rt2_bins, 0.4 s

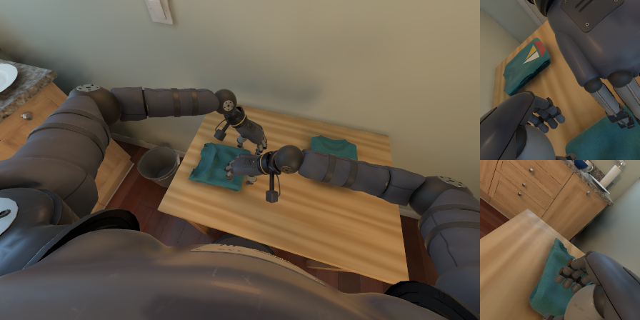R 356 69 851, 1 12 -99, 6 99 12, 45, tips 15 17 125, 21 77 125, 4 77 125, -13 77 122, -27 79 110. L 487 61 850, 1 8 -100, 5 100 8, 45, tips 15 -16 124, 21 -77 125, 4 -77 125, -13 -77 121, -27 -79 109. Camera 115 14 1431, 48 11 -87, 22 -98 0

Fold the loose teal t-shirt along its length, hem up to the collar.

0 128 125 127 129 128 128 135 128 128 128 128 128 128 128 128 128 128 128 128 128 128 128 128 125 127 130 128 128 135 128 128 128 128 128 128 128 128 128 128 128 128 128 128 128
